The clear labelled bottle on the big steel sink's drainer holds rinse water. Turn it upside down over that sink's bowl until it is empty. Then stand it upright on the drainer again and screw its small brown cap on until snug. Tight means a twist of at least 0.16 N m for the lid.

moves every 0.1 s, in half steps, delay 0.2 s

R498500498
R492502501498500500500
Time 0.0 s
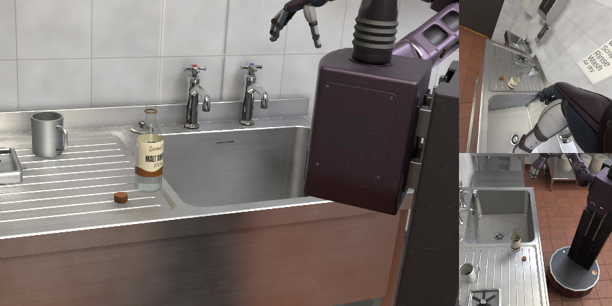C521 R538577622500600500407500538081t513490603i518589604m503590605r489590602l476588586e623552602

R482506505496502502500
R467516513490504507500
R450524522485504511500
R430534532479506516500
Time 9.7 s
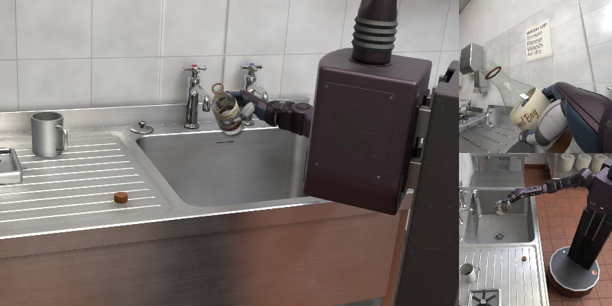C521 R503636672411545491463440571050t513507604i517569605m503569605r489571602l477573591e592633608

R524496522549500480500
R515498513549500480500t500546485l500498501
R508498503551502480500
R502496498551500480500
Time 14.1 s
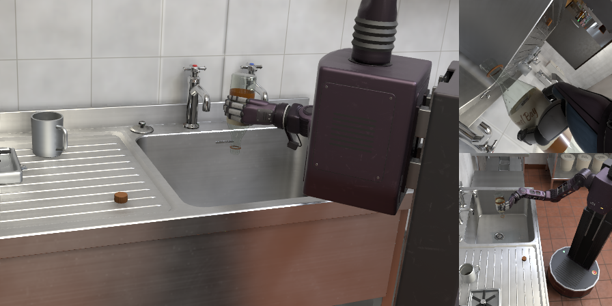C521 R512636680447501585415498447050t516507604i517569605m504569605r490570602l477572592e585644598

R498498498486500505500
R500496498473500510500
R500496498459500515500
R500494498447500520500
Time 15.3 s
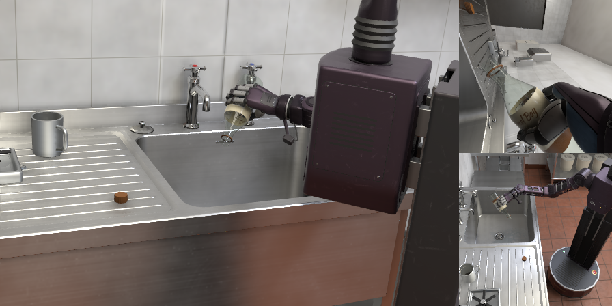C521 R512636680439548563426437476050t516507604i517569605m504569605r490570602l477572592e589638603

R485498493440500523500e503486516
R481498491440500523500e501488514
R473500486438498523500e497490512
R456502477439498521500e491490515
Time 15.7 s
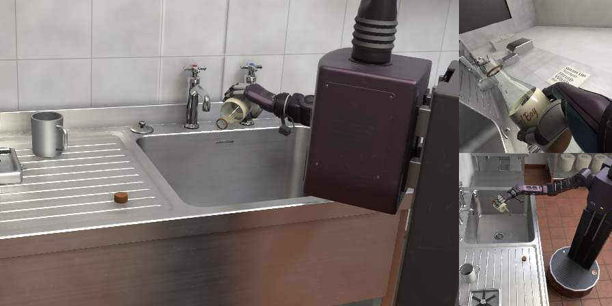C521 R509636679430559539438422508050t516507604i517569605m504569605r490570602l477572592e589635606

R437506469439496519500e485492515
R418508456439494519500e475492518
R404510449437492517500e464492521
R397510444437490515500e453494520
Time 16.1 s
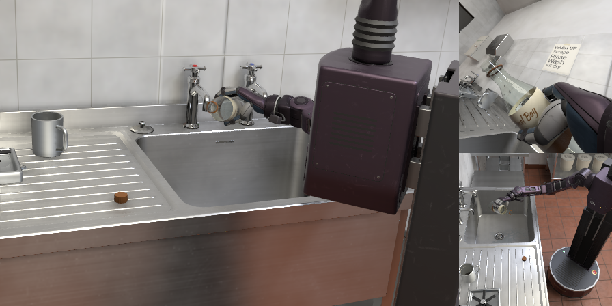C521 R500637674420559511450424542050t516507604i517569605m504569605r490570602l477572592e588634609

R393512442437490515500e443498516
R393514442437492517500e435504509
R393514442435492517500e424508500
R393514442437490515500e415512493
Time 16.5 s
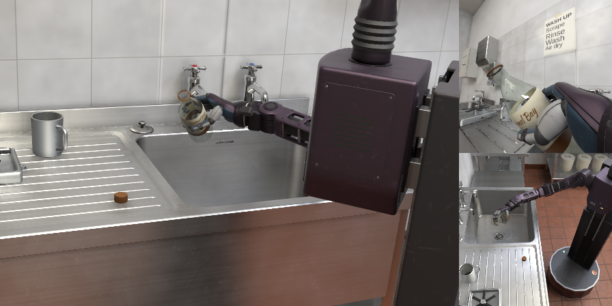C521 R480639662414548481454445569050t516507604i517569605m504569605r490570602l477572592e579632613

R395516442439490515500e410514483
R403520443445492514500
R416522450455494512500
R437528461469496508500
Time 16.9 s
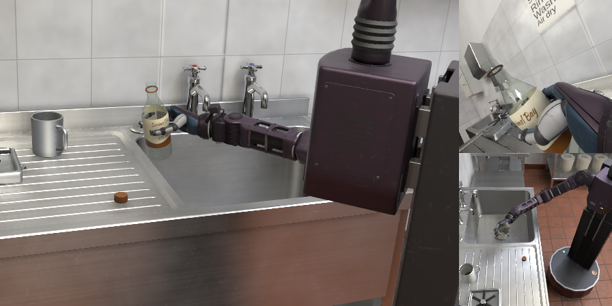C521 R458642650412524458453475585050t516507604i517569605m504569605r490570602l477572592e562635611

R456532473480498504500
R475530484490498501500
R489524491
R498516494
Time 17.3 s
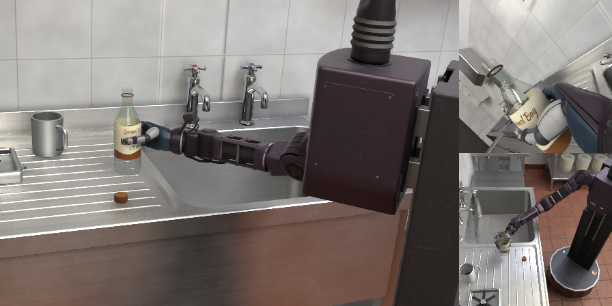C521 R444647642413507451451494587050t516507604i517569605m504569605r490570602l477572592e547637605

R500508496
hold
hold
hold
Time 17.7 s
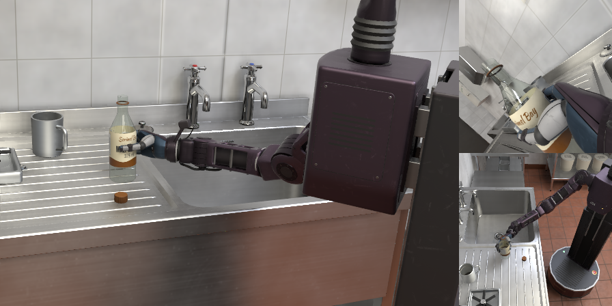C521 R442651641413506451450495587050t516507604i517569605m504569605r490570602l477572592e543638602

hold
R502500498
hold
R502500498
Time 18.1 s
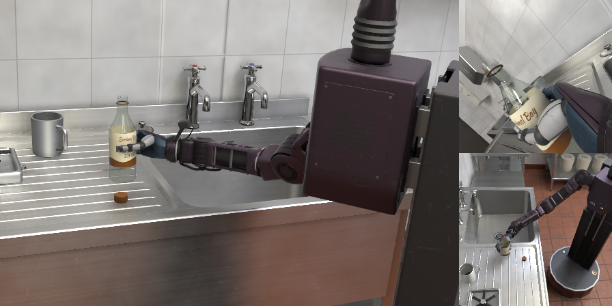C521 R442651641413506451451495587050t516507604i517569605m504569605r490570602l477572592e543638602

hold
hold
Rt500527495i500485498m500491498r500497500l500499500
Rt500499500i500499500m500499500r500499500l500499500
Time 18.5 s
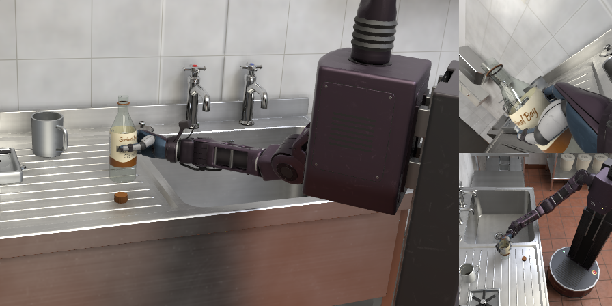C521 R442651641413506451451495587050t516507604i517569605m504569605r490570602l477572592e543638602

Rt500498500i500502500m500502500r500502500l501500500
Rt500496500i500504500m500504500r500504500l500502500
Rt499491499i500510500m500510500r500510500l500508498
Rt497484498i500515500m500517500r500515500l499511496
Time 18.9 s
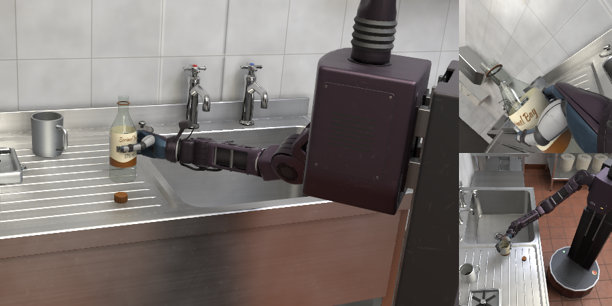C521 R442651641413506451451495587054t516504604i517571605m504570605r490571602l477572592e543638602

Rt497489499i500510500m500513500r500511499l500510496
Rt498496500i500505499r500506499l500507496
Rt499502501i500501500
Rr500501500
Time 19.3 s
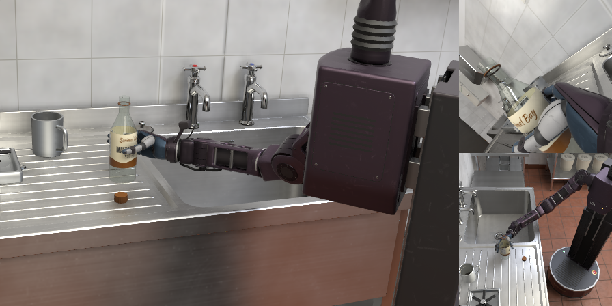C521 R442651641413506451451496587081t514490603i518586605m504586606r490585603l477583589e543638602

R502496498l499502499
hold
hold
R500496498
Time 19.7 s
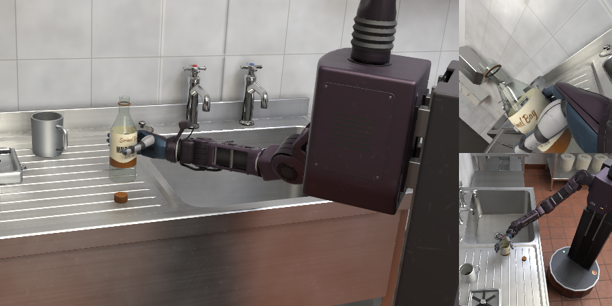C521 R442651641413506451451495587081t513492604i518587605m504587605r489587602l477584588e543638602

R504496500
R510498503
R525498510
R540492519
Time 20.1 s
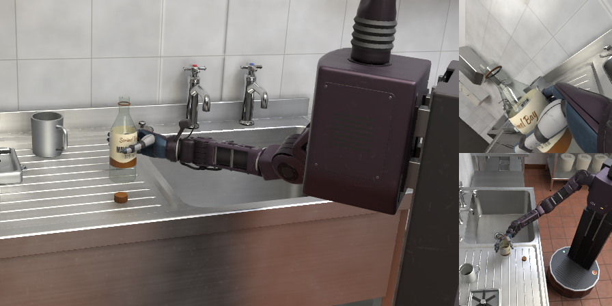C521 R443651641413506451450495587081t513492604i518587605m504587605r489587602l477584588e544638603

R558482526504498500500
R572468528510494495500
R580454526517488491500
R584440520525482488500e593452557
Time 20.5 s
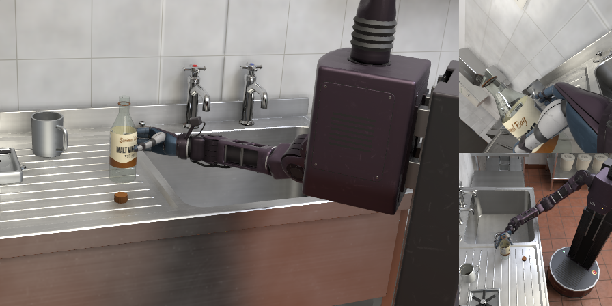C521 R450649645413507451450495587081t513492604i518587605m504587605r489587602l477584588e551638605

R579434508533478485500
R570436493539474481500
R550452474540472479500
R531472455542470479500
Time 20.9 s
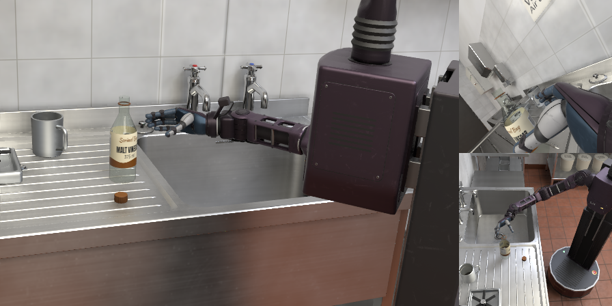C521 R467639650420523444441485579081t513492604i518587605m504587605r490587602l477584588e569630616

R509494441544470476500
R494508428544470476500
R486516419544468476500
R485520415544468476500
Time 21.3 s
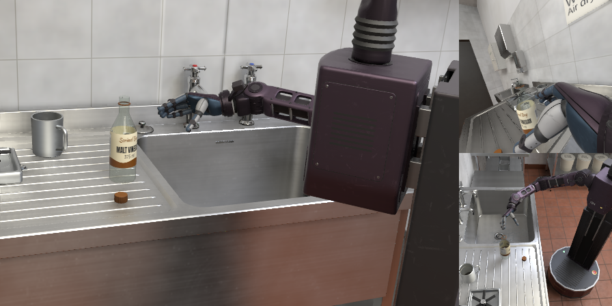C521 R475634642438552441423475559081t513492604i518587605m504587605r490587602l477584588e579618623

R483520417544470476500
R481522417544470478500
R470524428542470479500
R457528439542470479500
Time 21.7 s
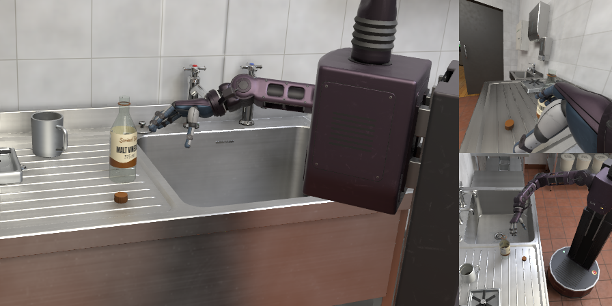C521 R473639625461578451409475532081t513492604i518587605m504587605r490587602l477584588e576611627

R440532455544472478500
R425536466544472478500
R420534476540474479500
R427530484535478481500
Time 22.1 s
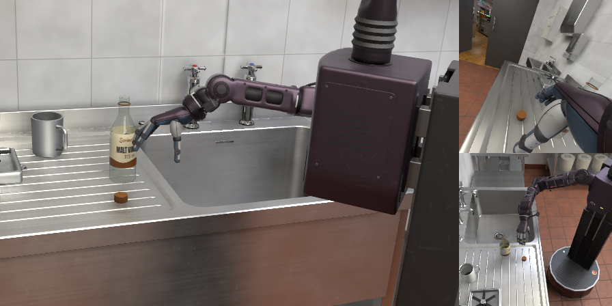C521 R465645614482594472402483505081t513492604i518587605m504587605r490587602l477584588e562614626

R443524488529482486500
R463516491519488492500
R481508493512494497500
hold
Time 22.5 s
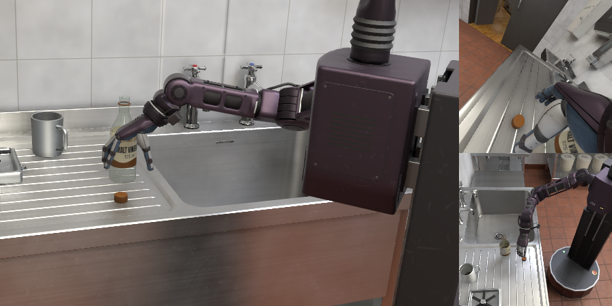C521 R451652611498600495401498486081t513492604i518587605m504587605r490587602l477584588e541615620

hold
R500498498500500500500
hold
hold
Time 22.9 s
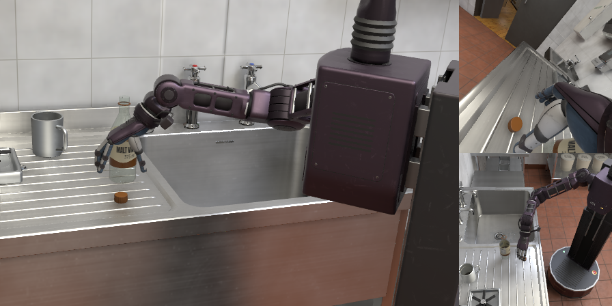C521 R449653611500600500401500483081t513492604i518587605m504587605r490587602l477584588e537615619

R502508498t500507501i500495501m500495500r500494500l500495503
R502518498t500514501i500489501m500489500r500488500l500489504
R502532498t500513500i500490500m500489500r500488500
R500542498t500509500i500491499m500490500r500495500
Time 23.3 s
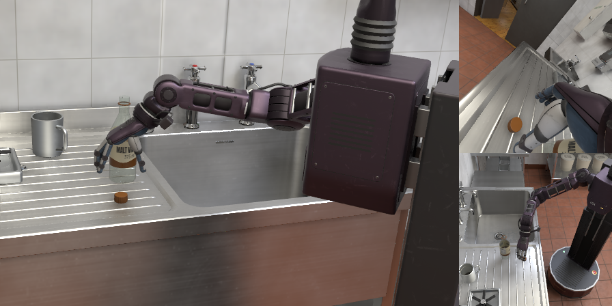C521 R448654611500600500401500483080t513493604i518585605m504586605r490586602l477584588e537615618

R500548496i500499499m500495499r500496500
R500548496i500497500m500497500r500497500
R502542498t500507500
R502530498t500499500i500499500
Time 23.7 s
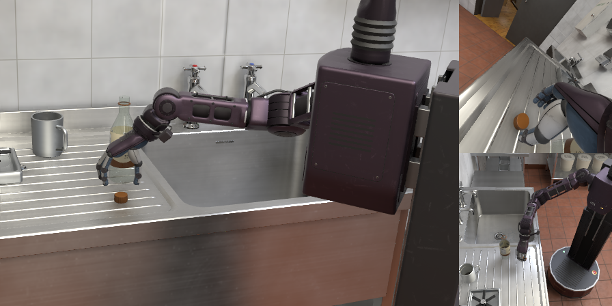C521 R448662611500600500401500483054t513507605i517573605m504573605r490575602l477574592e537618617

R500518496t500509499i500495500m500497500
R500510498t499497500i500499500m500499500
R502504498
Ri500502500
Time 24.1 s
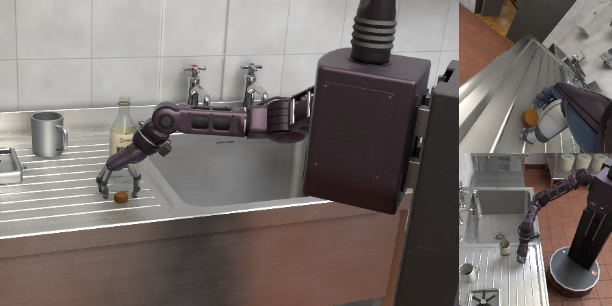C521 R448669611500600500401500483049t513510605i517571605m504572605r490572602l477574592e537621615

hold
hold
hold
hold
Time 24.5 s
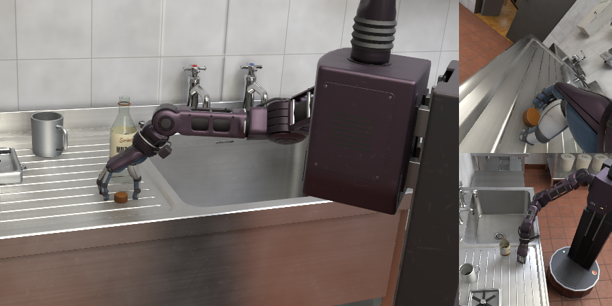C521 R448670611500600500401500483051t512508605i517571606m504571605r490572602l477574592e537621615

Rt500503500i500496500m500495500r500495500l500495500
hold
R500500498i500496500m500495500r500495500l500495500
Rt500503500i500495500m500495500r500495500l500495500
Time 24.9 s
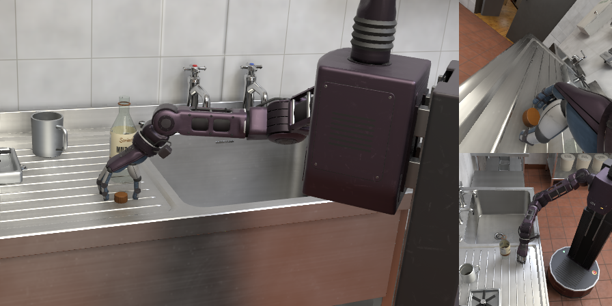C521 R448670611500600500401500483050t512508605i517571606m504570605r490571602l477572592e537621615

Rt500503500i500495500m500495500r500495500l500495500
Rt500504500i500495500m500495500r500495500l500495500
Rt500504500i500494500m500495500r500495500l500495500
Rt500505500i500494500m500495500r500495500l500495500
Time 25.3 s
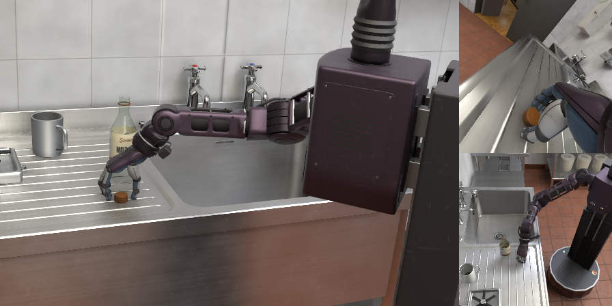C521 R448670611500600500401500483040t512511605i517564606m504563605r490564602l477565592e537621614

Rt500505500i500494500m500495500r500495500l500495500
Rt500506500i500494500m500495500r500495500l500495500
Rt500506500i500494500m500495500r500495500l500495500
Rt500503499i500498499m500499499r500493500l500494500
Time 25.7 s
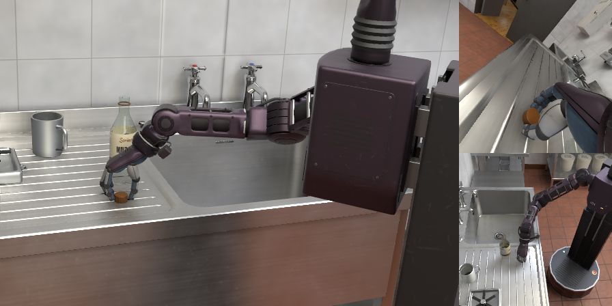C521 R448670611500600500401500483028t512517605i517557606m504557605r490558602l477559592e537621614

Rt501511497i500495498m500498498
Rt502518495i500492497m500496498
Rt502522494i500489497m500494498
Rt501520494
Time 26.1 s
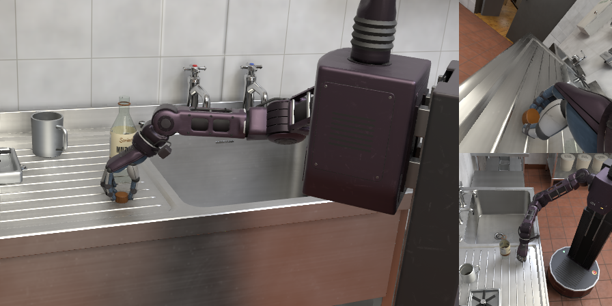C521 R448670611500600500401500483025t513518605i518555605m504556605r490551602l477552592e537621614

Rm500493498
Ri499488496
Rt502518495m500492497
hold
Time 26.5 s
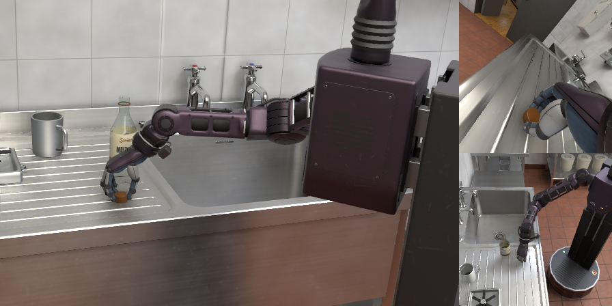C521 R448670611500600500401500483022t512521604i518556606m503556606r490550602l477551592e537621614

R502492498e500490504
R502480498e500478504
R500464498e500464502
R500454496e500456502
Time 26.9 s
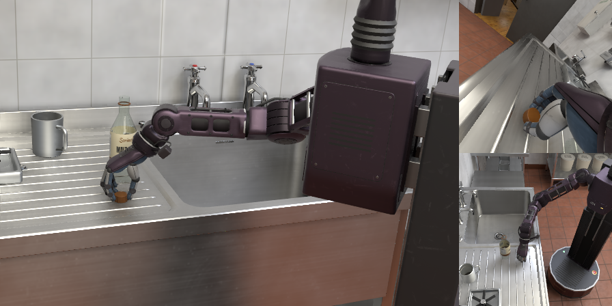C521 R448670611500600500401500483022t512521604i518555605m503556605r490550602l477551592e537621615

R502454496e500456502
R502462496e500460500
R500476498e500476498
R500492498
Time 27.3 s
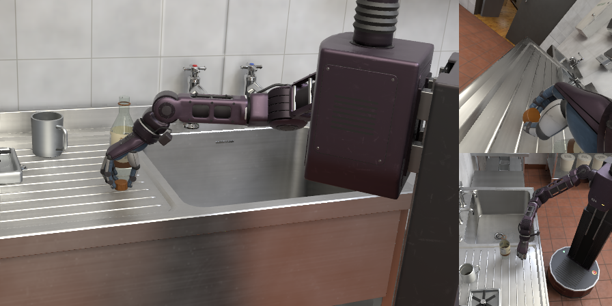C521 R448661611500600500401500483022t512521604i518555605m503556605r490550602l477551592e537613615

hold
hold
hold
R502488500
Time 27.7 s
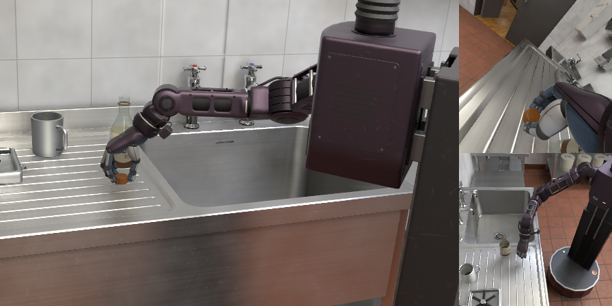C521 R448659611500600500401500483022t512521604i518555605m503556605r490550602l477551592e537610615

R500476504
R499454510500502500500
R499436514
R498418520500504500500
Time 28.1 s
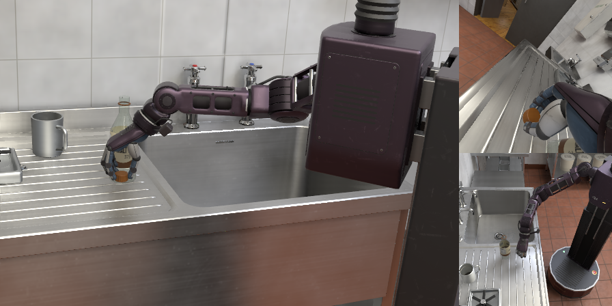C521 R448657611500600500401500483022t512521604i518555605m503556605r490550602l477551592e537609616

R498408522
R498402524500504500500
R498402524
R498404526500504500500
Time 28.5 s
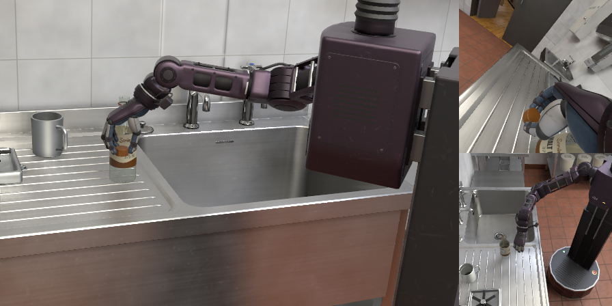C521 R447641615500600500401500486022t512521604i518555605m503556605r490550602l477551592e536603619

R496408528
R497420536500504500500e489442515
R494436547e489444511
R493462563500504500500t503519495i499488496
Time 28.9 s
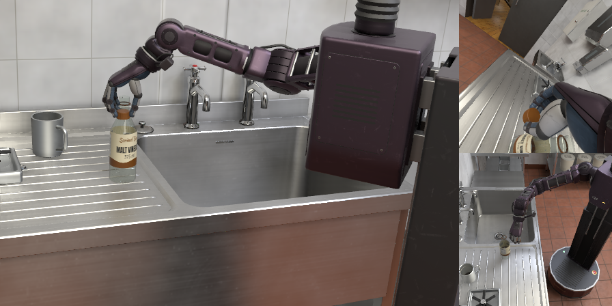C521 R447622621500600500401500488022t512521604i518555605m503556605r490550602l477551592e534594622

R493484567
R493498561502502500500
R496506546502502500500
R498508526
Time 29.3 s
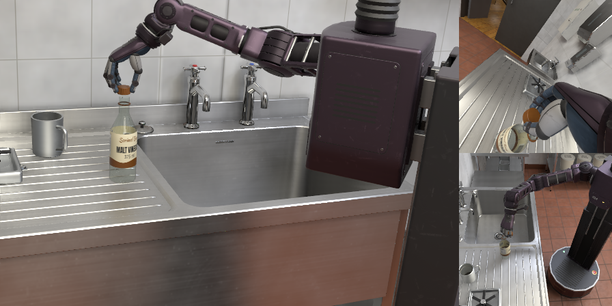C521 R445613634500600499400500490022t513520604i518555605m503556605r490550602l477551592e531585623

R501506512
hold
R500500498
hold
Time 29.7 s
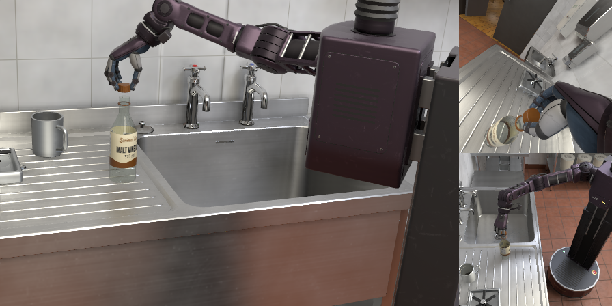C521 R444615641500600500400500491022t513520605i518555605m503556605r490550602l477551592e528583621

hold
hold
hold
hold
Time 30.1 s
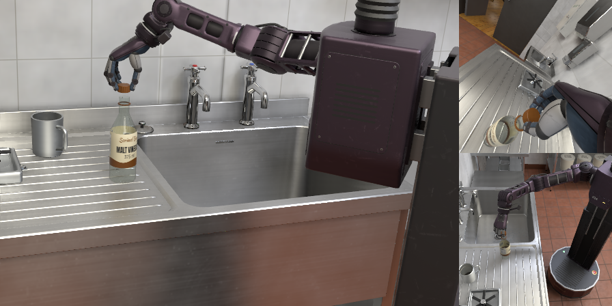C521 R444615641500600500400500491022t513520605i518555605m503556605r490550602l477551592e527583621

R504498496
hold
R502496496
hold
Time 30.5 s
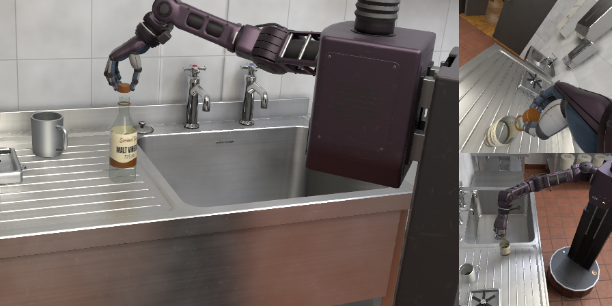C521 R444615641500600500400500491022t513520605i518555605m503556605r490550602l477551592e528584621

hold
hold
R502502498t502524492i499485495m501491497
R504506498t503526491i499484495
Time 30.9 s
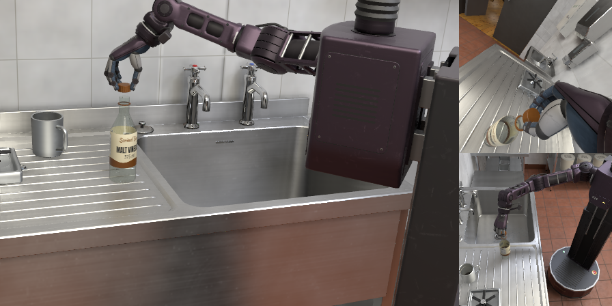C521 R444615641500600500400500491022t513520605i518555605m503556605r490550602l477551592e528583621

R504512498
R504516498
R502520496
R502518496
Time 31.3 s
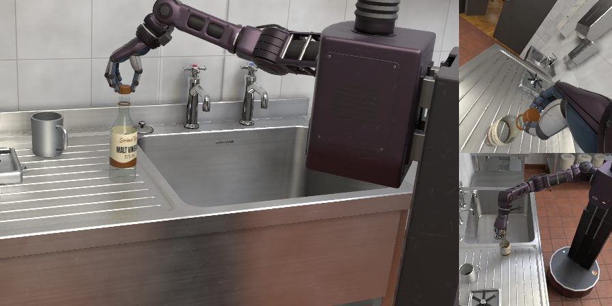C521 R445616641500600500400500491022t513521604i518555606m504556605r490550602l477551592e528584621

R502514496
R502508498
hold
hold
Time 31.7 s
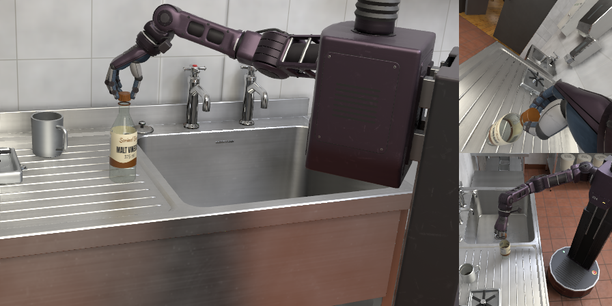C521 R445620641500600500400500491022t513521604i518555606m504556605r490550602l477551592e529586621

R500506496t503529489i499481493m501489496
R500510496500502500500t503532486i499480492m501488495
R500514496500514500500t503533486m500488495
R500516496500530500500i498480492
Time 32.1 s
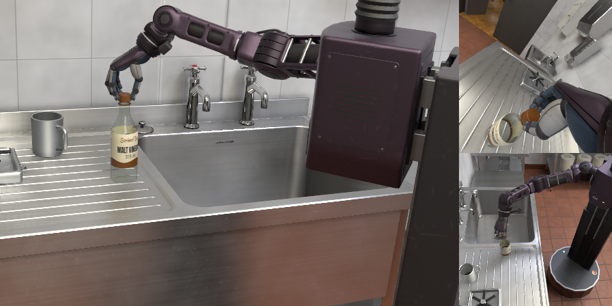C521 R445621641500600500400500491022t513521604i518555606m504556605r490550602l477551592e528587621

R498516498500548498500t504533486
R498516498500562498500
R496514498500570498500
R496514500500574498500t508533486i500481493
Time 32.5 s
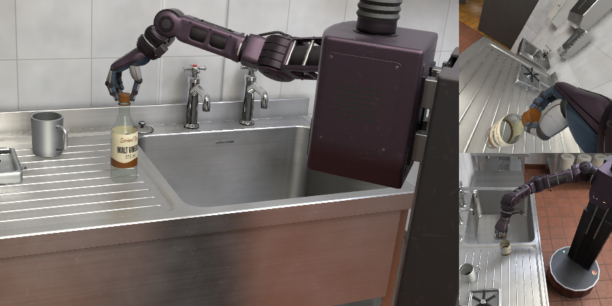C521 R445621641499600500401499510021t510521604i517554605m503556605r490550602l477551592e531588622

R496514500500574498500
R496514500500572500500e479494490
R498516500500572500500e473476492
R498516500500572498500e465466487
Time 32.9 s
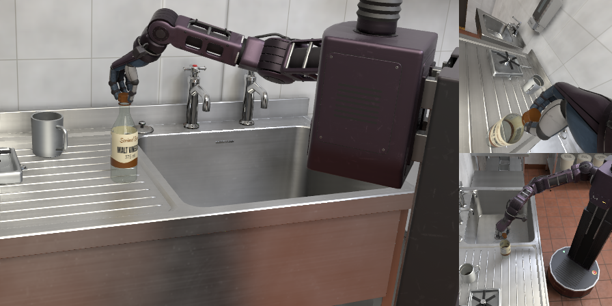C521 R444621641500600500418500557021t512521604i516555605m503556605r490550602l477551592e530589621

R498516498500572498500e457448483
R496516498500572498500e450426476
R498518502500574498500e441420462
R500516506500572498500
